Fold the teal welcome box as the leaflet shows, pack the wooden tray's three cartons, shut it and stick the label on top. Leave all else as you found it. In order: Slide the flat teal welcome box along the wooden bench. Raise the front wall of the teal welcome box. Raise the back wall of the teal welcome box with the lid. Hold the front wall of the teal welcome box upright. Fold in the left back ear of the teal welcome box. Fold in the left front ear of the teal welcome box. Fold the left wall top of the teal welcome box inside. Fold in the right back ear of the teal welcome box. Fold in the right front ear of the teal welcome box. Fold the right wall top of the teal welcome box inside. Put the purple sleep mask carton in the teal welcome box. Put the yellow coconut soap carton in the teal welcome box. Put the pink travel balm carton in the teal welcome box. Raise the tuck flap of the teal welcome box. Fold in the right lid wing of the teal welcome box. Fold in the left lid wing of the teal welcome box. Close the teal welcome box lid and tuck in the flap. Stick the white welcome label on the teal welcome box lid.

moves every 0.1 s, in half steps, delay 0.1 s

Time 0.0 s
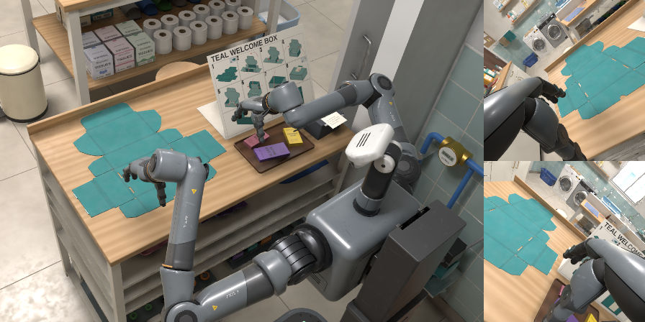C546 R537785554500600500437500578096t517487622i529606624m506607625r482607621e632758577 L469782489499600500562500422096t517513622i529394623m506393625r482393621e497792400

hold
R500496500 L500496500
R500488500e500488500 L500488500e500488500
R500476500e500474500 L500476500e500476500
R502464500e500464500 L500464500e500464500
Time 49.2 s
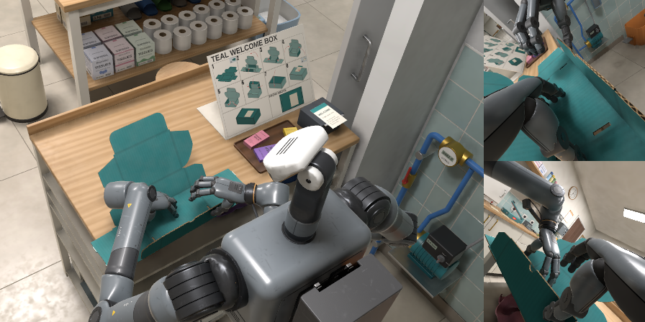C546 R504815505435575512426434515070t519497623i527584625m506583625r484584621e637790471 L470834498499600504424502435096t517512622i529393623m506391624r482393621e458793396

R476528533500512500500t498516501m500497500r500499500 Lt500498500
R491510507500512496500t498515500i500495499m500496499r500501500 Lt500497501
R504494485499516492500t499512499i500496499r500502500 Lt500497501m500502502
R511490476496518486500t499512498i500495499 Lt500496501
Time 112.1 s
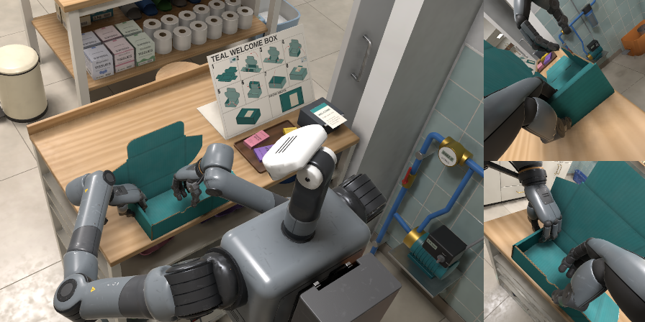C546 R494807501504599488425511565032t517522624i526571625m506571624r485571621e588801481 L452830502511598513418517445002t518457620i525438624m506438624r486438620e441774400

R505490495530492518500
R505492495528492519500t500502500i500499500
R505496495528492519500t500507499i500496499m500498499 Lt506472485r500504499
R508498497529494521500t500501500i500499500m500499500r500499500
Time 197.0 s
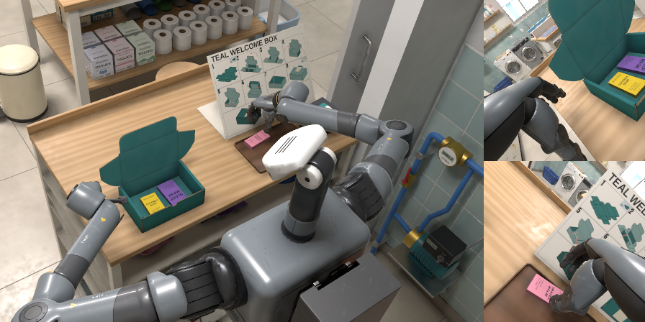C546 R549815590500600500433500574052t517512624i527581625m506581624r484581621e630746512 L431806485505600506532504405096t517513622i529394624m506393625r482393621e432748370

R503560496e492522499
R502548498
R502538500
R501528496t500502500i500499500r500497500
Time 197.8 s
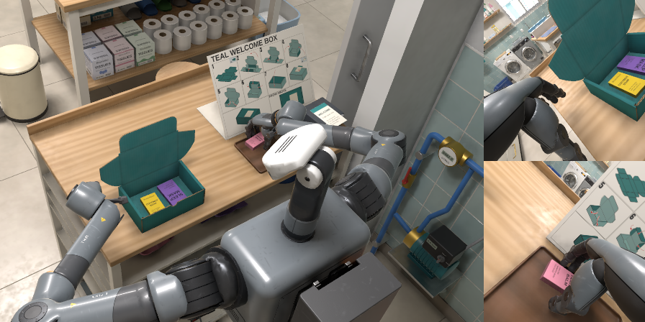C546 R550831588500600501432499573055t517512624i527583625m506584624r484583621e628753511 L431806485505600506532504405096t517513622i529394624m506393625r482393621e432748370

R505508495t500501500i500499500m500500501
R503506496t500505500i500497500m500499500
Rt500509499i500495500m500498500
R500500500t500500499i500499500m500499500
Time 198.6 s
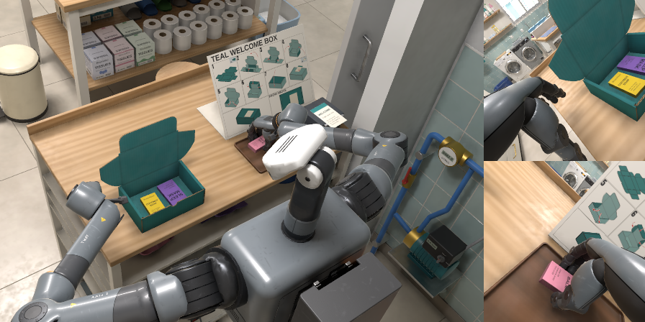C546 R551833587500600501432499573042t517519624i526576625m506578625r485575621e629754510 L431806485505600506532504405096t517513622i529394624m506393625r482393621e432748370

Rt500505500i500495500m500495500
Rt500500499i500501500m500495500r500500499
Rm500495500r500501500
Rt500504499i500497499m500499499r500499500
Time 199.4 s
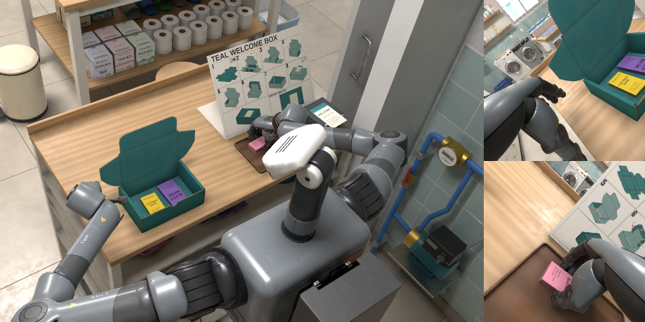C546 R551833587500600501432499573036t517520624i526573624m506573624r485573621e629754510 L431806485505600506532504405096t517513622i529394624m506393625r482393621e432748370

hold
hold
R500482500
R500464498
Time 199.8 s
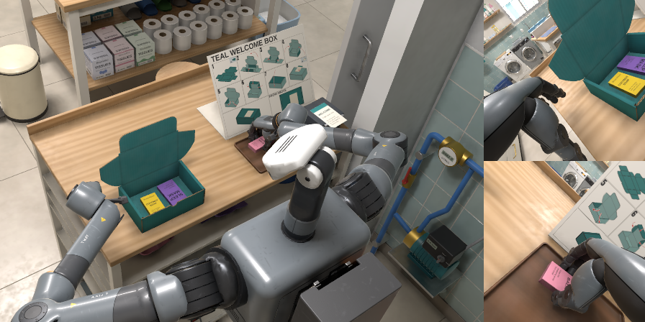C546 R551833587500600501432499573036t517521623i526573625m506573624r485572621e629754510 L431806485505600506532504405096t517513622i529394624m506393625r482393621e432748370

R498442496500496502500
R495432489500490502500
R486430471500478500500
R476440453500468498500
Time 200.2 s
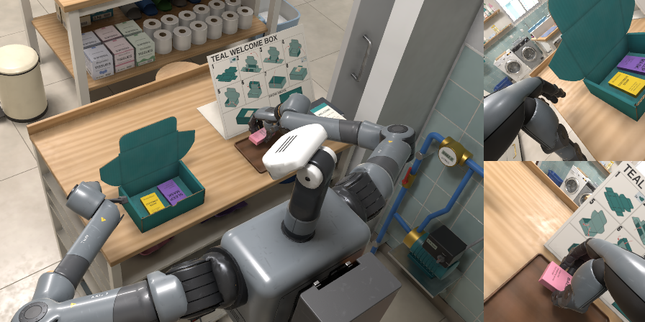C546 R550820585499600501428498570036t517521623i526573625m506573624r485572621e632748510 L431806485505600506532504405096t517513622i529394624m506393625r482393621e432748370

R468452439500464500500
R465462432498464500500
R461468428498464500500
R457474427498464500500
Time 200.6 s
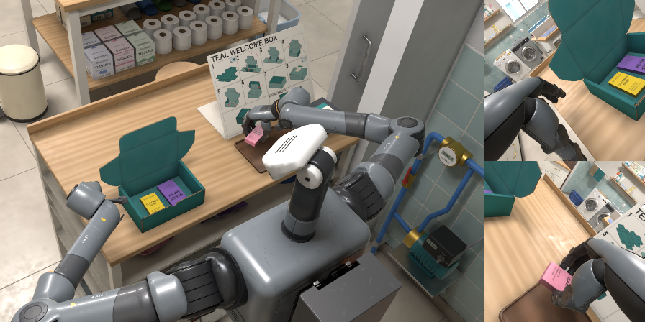C546 R544811572499600501413498549036t517521623i526573625m506573624r485572621e635740509 L431806485505600506532504405096t517513622i529394624m506393625r482393621e432748370

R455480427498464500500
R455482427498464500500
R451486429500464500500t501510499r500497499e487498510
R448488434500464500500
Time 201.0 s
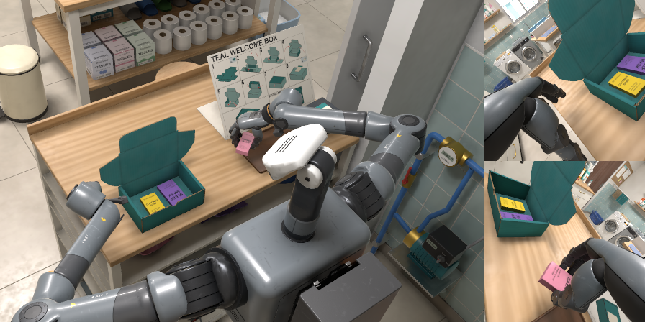C546 R534806556498600500403498524036t517521623i526573625m506573624r485572621e635738509 L431806485505600506532504405096t517513622i529394624m506393625r482393621e432748370

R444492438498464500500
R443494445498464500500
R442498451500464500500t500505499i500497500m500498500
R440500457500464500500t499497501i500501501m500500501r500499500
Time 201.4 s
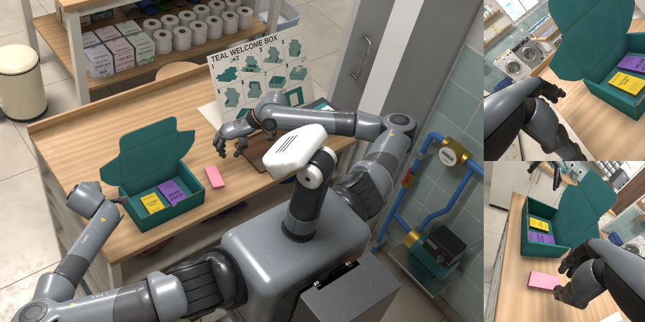C546 R522804544498600500400498497023t518530622i525567624m506570624r485569620e630740513 L431806485505600506532504405096t517513622i529394624m506393625r482393621e432748370

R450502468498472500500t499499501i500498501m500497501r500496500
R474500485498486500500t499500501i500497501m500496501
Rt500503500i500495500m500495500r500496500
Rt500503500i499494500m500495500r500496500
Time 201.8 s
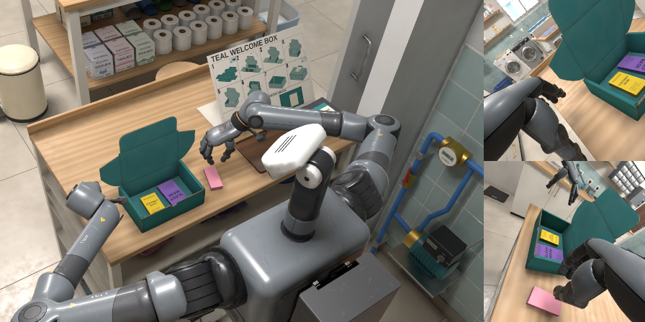C546 R514805538499600499402498481020t517530623i525565625m506567625r486566620e622745516 L431806485505600506532503405096t517513622i529394624m506393625r482393621e432748370

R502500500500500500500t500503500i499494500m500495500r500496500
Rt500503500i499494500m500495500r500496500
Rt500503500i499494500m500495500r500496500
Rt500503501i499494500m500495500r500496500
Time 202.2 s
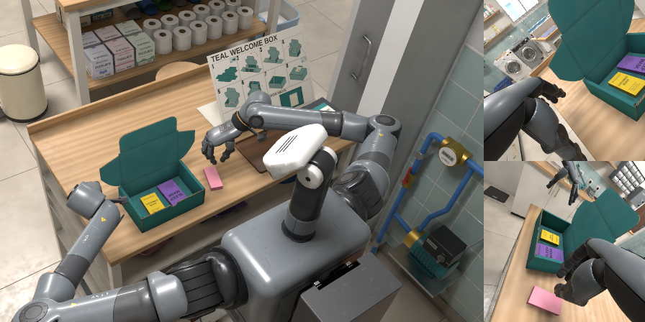C546 R514805538499600499402498481010t517533623i524558625m506561625r486561621e622745516 L431806485505600506532504405096t517513622i529394624m506393625r482393621e432748370

Rt500503500i499494499m500495500r500496500
Rt500504500i500496499m500495500r500496500
Rt499500500i500504500m500501500r500501500
R500512502500498500500t500493500i501513501m500508500r499507500
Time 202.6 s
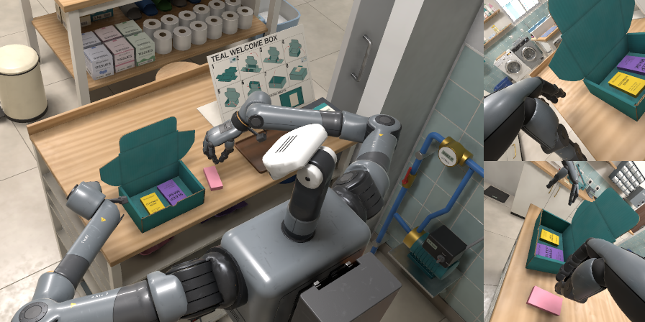C546 R514805538499600499402498481000t517537624i524552624m506555625r487557621e622745516 L431806485505600506532504405096t517513622i529394624m506393625r482393621e432748370

R499526506500494500500t500487500i502517501m500514500r499513500
R499532508500492500500t500483500i502519500m500517500r499516500
R499532510500492500500t500482500i502518500m500518500r498518500
R499532510500494500500t500486500i501513500m500514500
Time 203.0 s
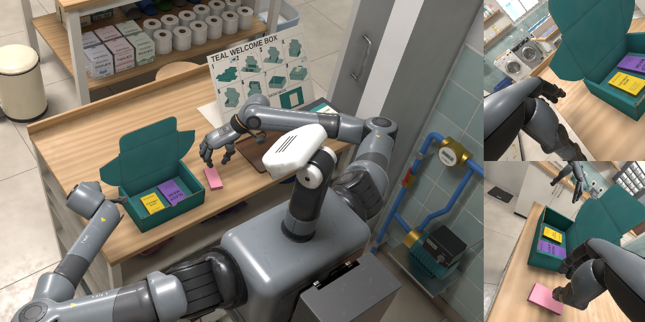C546 R514810540499600499403498476032t517523624i526571625m506571625r485571621e620748517 L431806485505600506532504405096t517513622i529394624m506393625r482393621e432748370

R501532510502494500500m500508500
R501532508502492500500
R499532508500492500500
R499532508500492500500
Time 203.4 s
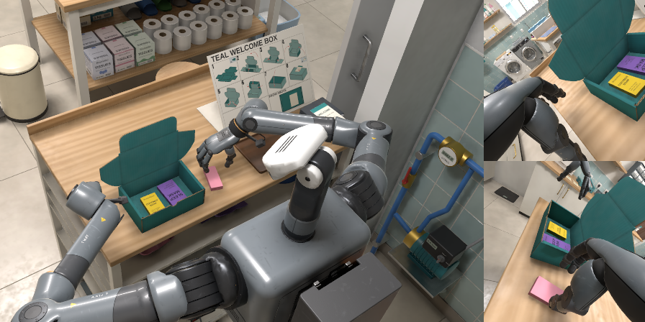C546 R514817542499600500404499471053t517512624i527581625m506581625r484581621e618751517 L431806485505600506532504405096t517513622i529394624m506393625r482393621e432748370

R499532508500494500500
R500520504
hold
hold
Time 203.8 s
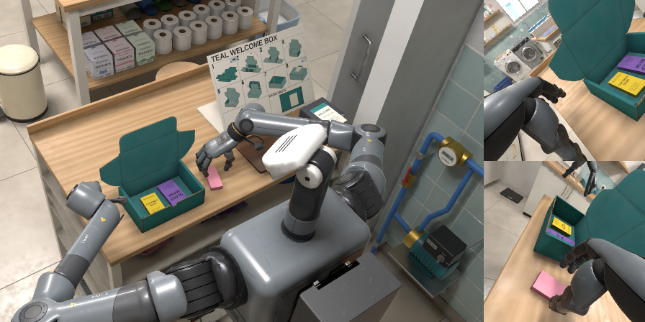C546 R514822543499600499405498468053t517512624i527581625m506582625r484581621e615755517 L431806485505600506532504405096t517513622i529394624m506393625r482393621e432748370

R500500500
R500502500
R500520500
R500540500500498500500
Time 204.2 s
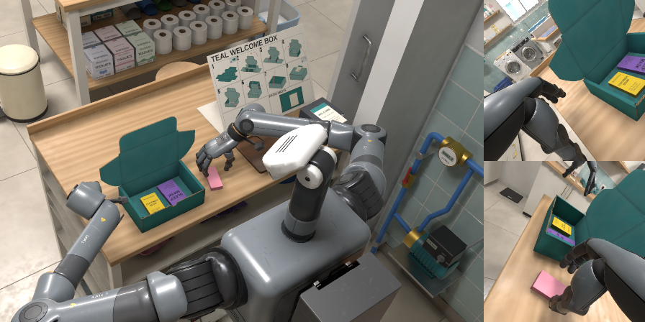C546 R514822543498600499405498468053t517512624i527581625m506582625r484581621e615755517 L431806485505600506532504405096t517513622i529394624m506393625r482393621e432748370

R500544500
R500534500
R500528500
R500524500
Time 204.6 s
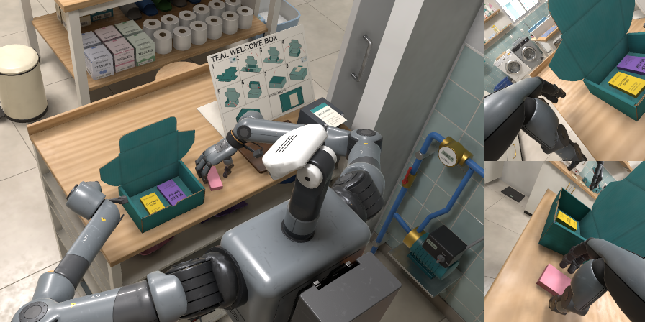C546 R514830543499600499406498467053t517512624i527581625m506582625r484581621e613759516 L431806485505600506532504405096t517513622i529394624m506393625r482393621e432748370

R500514500
hold
R500500500
Rt500503500i500497500m500497500r500498500
Rt500506500i500495500m500495500r500495500
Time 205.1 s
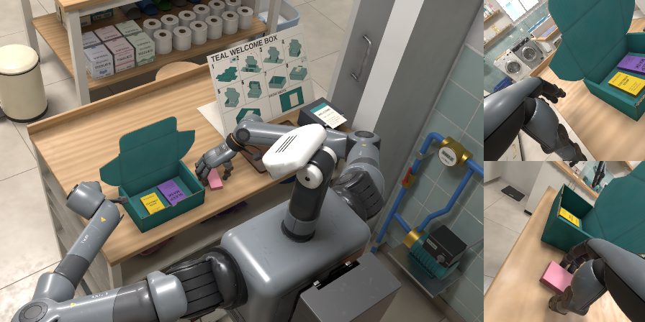C546 R514833543499600499406498467053t517512624i527581625m506582625r484581621e612760516 L431806485505600506532504405096t517513622i529394624m506393625r482393621e432748370

Ri500495500m500495500
Rt500505500i499494500m500495500r500495500
Rt500504500i499493500m500495500r500496500
Rt500504500i499493500m500495500r500496500
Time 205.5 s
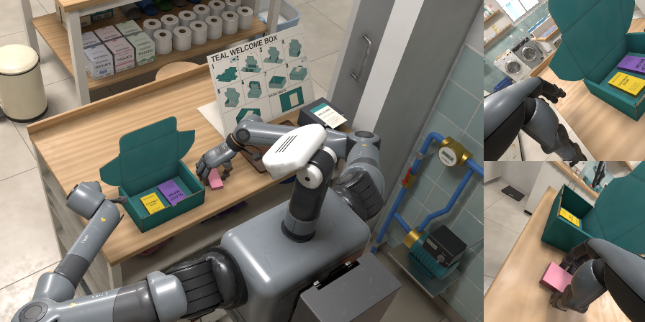C546 R514833543499600499406498467041t517518624i526574625m506575625r485576621e612760516 L431806485505600506532504405096t517513622i529394624m506393625r482393621e432748370

Rt500501500m500495500r500496500
Rt500499500i500498499m500494500r500496500
Rt500504499i500495498m500499499r501492500
Rt501510498i499494498r501492500
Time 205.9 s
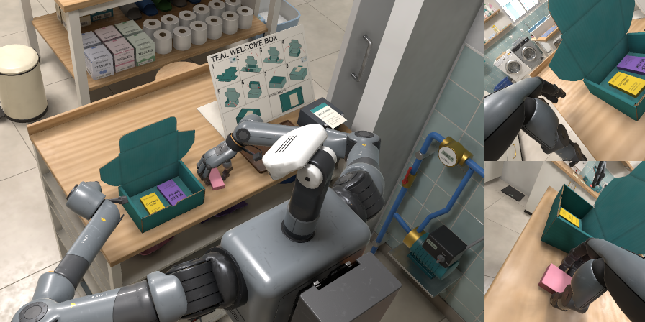C546 R514833543499600499406498467038t517517624i526571625m506571625r485572621e612760516 L431806485505600506532504405096t517513622i529394624m506393625r482393621e432748370

Rt501514498i499493499m500500499r500499500
Ri500494499m500499499r500499500
Rt500512498m500498500
hold
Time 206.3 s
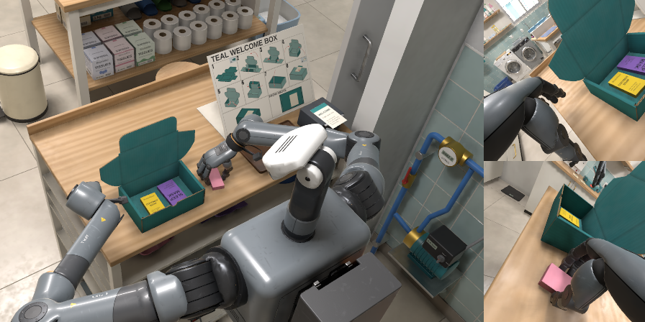C546 R514833543499600499406498467036t517518624i526570625m506571624r485570621e612760516 L431806485505600506532504405096t517513622i529394624m506393625r482393621e432748370

hold
R500484500
R500464498e509478505
R500444496500496500500e513468506
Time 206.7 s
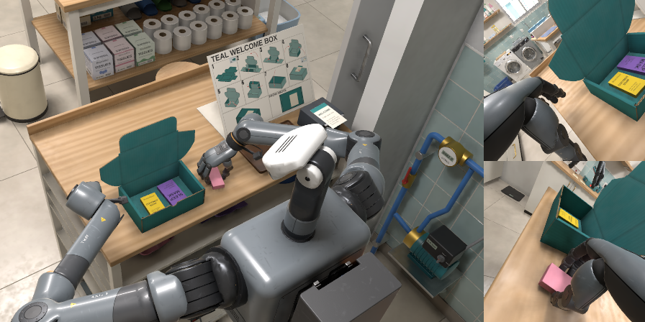C546 R514831543499600499406498467036t517518623i526570625m506571624r485570622e613760516 L431806485505600506532504405096t517513622i529394624m506393625r482393621e432748370

R497432490500492500500e511468507
R486422484500488500500e503472508
R477426475500484500500e489476511
R460438467500482500500
